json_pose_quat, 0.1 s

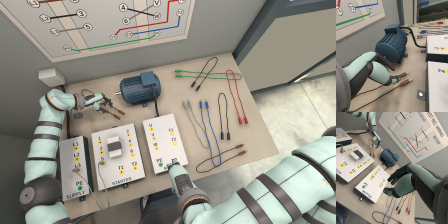R 305 -28 296, 0 1 -100, 100 0 0, 19, tips 13 24 104, 18 55 105, 3 55 105. L 640 160 91, -35 -34 -87, -70 71 0, 10, tips 13 -24 104, 13 -55 105, 5 -36 62. Base. Camera 336 12 781, 31 -14 -94, -26 -96 6
{"right": {"position": [0.305, -0.028, 0.296], "rotation": [0.002, -0.709, -0.706, -0.003], "gripper": 0.019, "thumb": [0.013, 0.024, 0.104], "index": [0.018, 0.055, 0.105], "middle": [0.003, 0.055, 0.105]}, "left": {"position": [0.640, 0.160, 0.091], "rotation": [0.236, 0.365, -0.895, 0.096], "gripper": 0.010, "thumb": [0.013, -0.024, 0.104], "index": [0.013, -0.055, 0.105], "middle": [0.005, -0.036, 0.062]}, "base": [0.000, 0.000, 0.000]}

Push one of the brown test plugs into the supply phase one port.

{"right": {"position": [0.305, -0.029, 0.296], "gripper": 0.020, "thumb": [0.013, 0.023, 0.105], "index": [0.018, 0.055, 0.106], "middle": [0.004, 0.056, 0.105]}, "left": {"position": [0.640, 0.160, 0.060], "rotation": [0.234, 0.366, -0.895, 0.096], "thumb": [0.014, -0.023, 0.104], "index": [0.012, -0.055, 0.105]}}
